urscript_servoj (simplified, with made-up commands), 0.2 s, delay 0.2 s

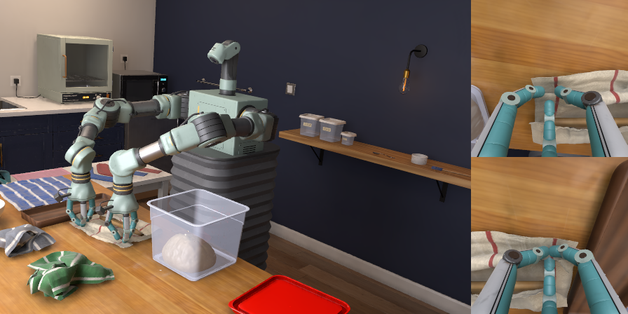R joints 90 9 -115 60 -99 83 -45, 596 -69 913, -4 -1 -100, -34 -94 2, 1, tips 0 -9 144, 8 2 143, -8 5 144. L joints 99 18 -125 78 -92 73 -18, 560 128 927, -4 0 -100, 64 -77 -3, 19, tips 0 18 146, 15 -9 147, -15 -9 147. Torso joints 435. Base. Camera 1332 1321 1579, -70 -67 -25, -70 70 9
right: servoj([1.5762, 0.1515, -2.0146, 1.0541, -1.7316, 1.4437, -0.7878])
right: rq_move(252)
right: set_thumb([0.000, -0.009, 0.144])
right: set_index([0.008, 0.002, 0.143])
right: set_middle([-0.008, 0.005, 0.144])
left: servoj([1.7202, 0.3194, -2.1821, 1.3691, -1.6069, 1.2720, -0.3163])
left: rq_move(221)
left: set_thumb([0.000, 0.018, 0.146])
left: set_index([0.015, -0.009, 0.147])
left: set_middle([-0.015, -0.009, 0.147])
set_torso([0.435])
set_base([0.000, 0.000, 0.0000])

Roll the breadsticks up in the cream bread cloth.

right: servoj([1.5752, 0.1502, -2.0150, 1.0521, -1.7317, 1.4440, -0.7885])
right: rq_move(254)
right: set_thumb([0.000, -0.004, 0.142])
right: set_index([-0.001, -0.001, 0.138])
right: set_middle([0.001, -0.001, 0.139])
left: servoj([1.7261, 0.3242, -2.1824, 1.3833, -1.6092, 1.2713, -0.3076])
left: rq_move(196)
left: set_thumb([0.000, 0.025, 0.146])
left: set_index([0.022, -0.013, 0.147])
left: set_middle([-0.022, -0.013, 0.147])
